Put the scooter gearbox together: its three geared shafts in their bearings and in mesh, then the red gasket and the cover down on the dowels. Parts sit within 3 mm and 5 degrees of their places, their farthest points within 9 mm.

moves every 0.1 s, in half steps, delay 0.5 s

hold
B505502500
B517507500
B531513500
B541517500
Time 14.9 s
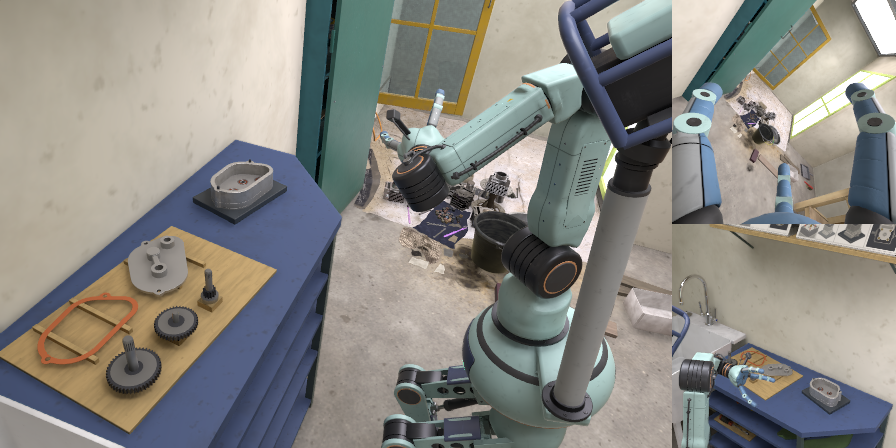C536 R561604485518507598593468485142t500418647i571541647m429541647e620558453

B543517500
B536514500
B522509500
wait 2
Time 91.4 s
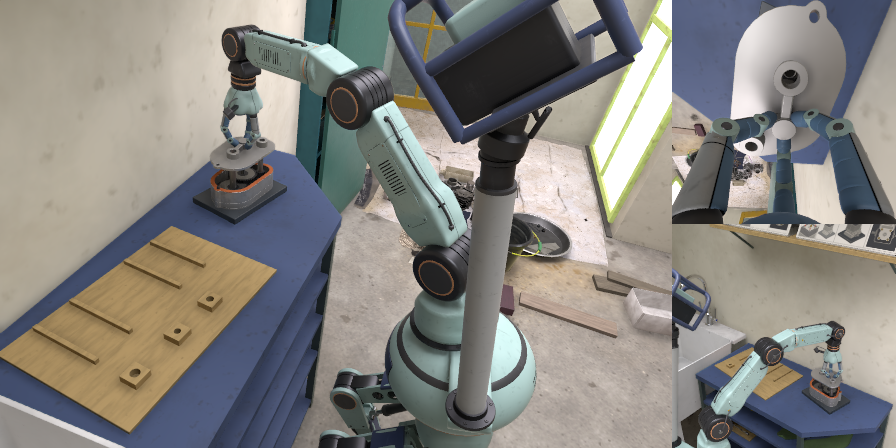C536 R459647535500600500428500569019t500483646i515509646m484509646e524586478

R498506499494500500500
R499504497496498500500
R499506497
R500506500498500499500
R500506500
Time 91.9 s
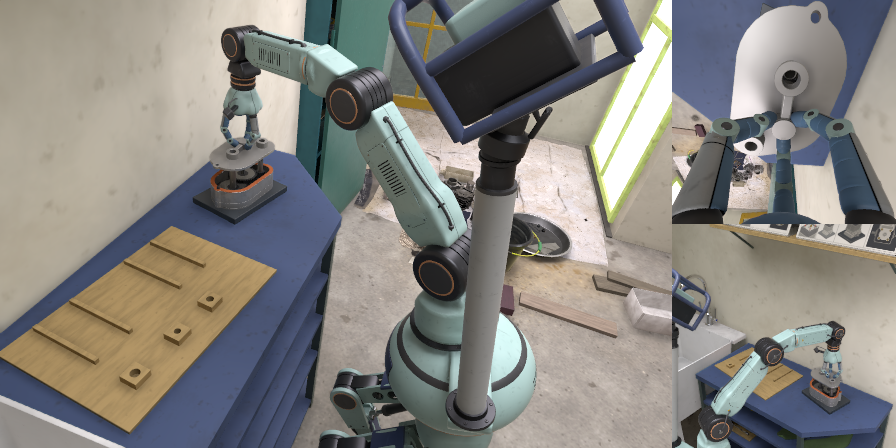C536 R459647535501600498428502569019t500483646i515509646m484509646e524586478

R500506500
R500506500
R500506500
R500508500
R500510500
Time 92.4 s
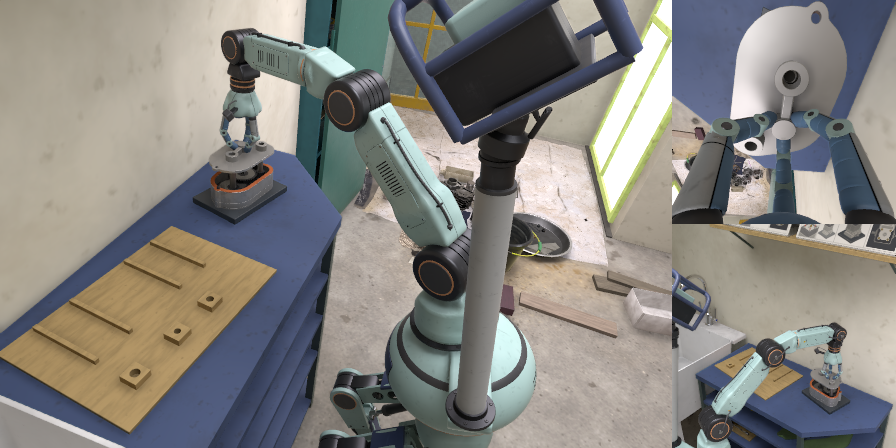C536 R459649535501600495427504569019t500483646i515509646m484509646e523588479

R500508500i474486482m527484482
R500506500
R501504498
R501502498
hold
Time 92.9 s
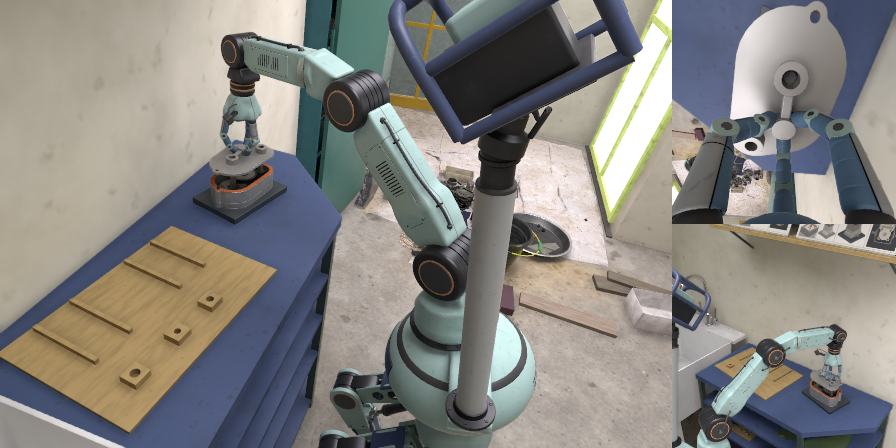C536 R459652535501600495427504568019t500483646i515509646m484509646e523588479

hold
R500502500
R500506500
R500508500
R500512500
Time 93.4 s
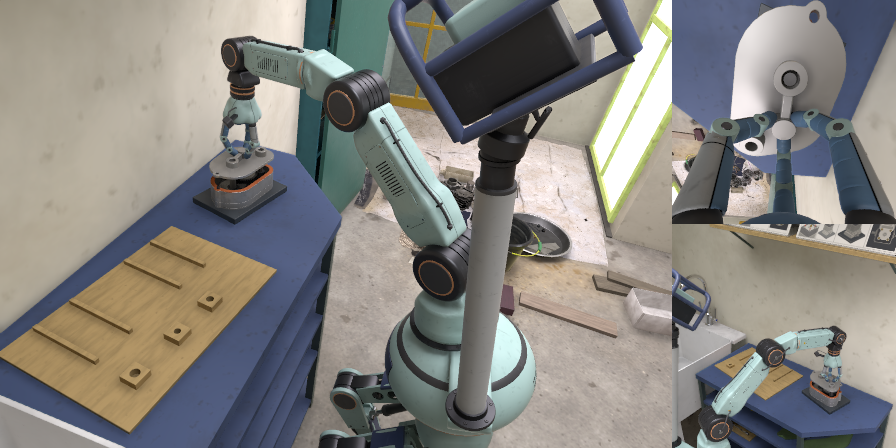C536 R459653534501600495427504569019t500483646i515509646m484509646e523588479

R500520500
R500524500
R500520500
R500512500
R500508500
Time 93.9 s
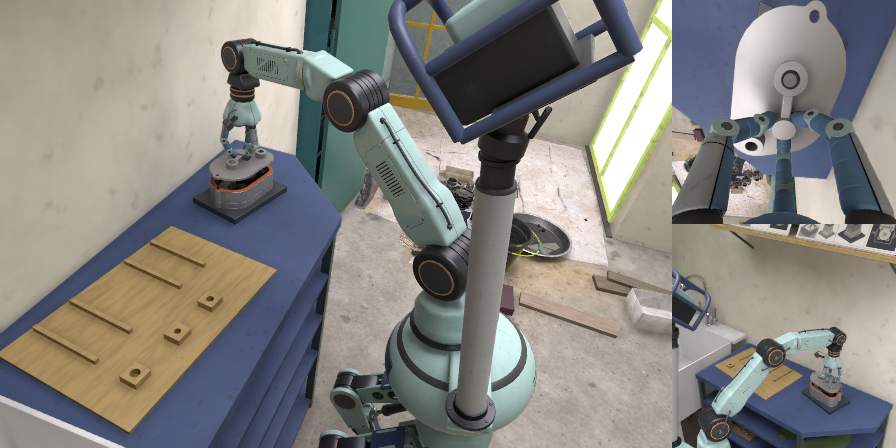C536 R459655535501600495427504569019t500483646i515509646m484509646e523588479

R500506500
R500504500
R500504500
R502506501
R500508500
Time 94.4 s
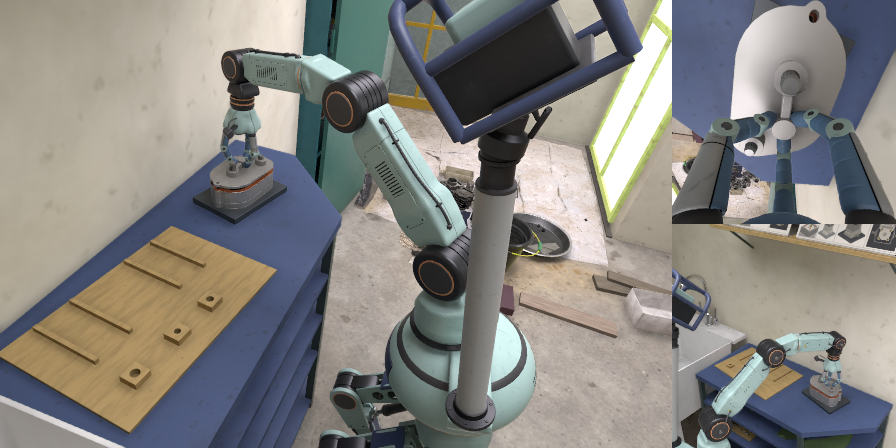C536 R459661535501600495427504569019t500483646i515509646m484509646e522588479

R500512500
R500510500
R500512500
R500516500
R500520500
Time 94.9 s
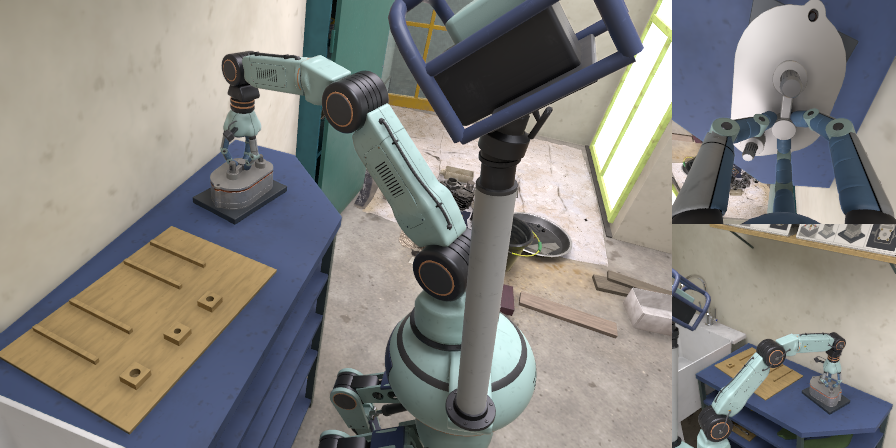C536 R459663535501600495427504569019t500483646i515508646m484509646e522589479

R500522500
R500516500i473485481m526485482
R500510500
R500504500
R500500500
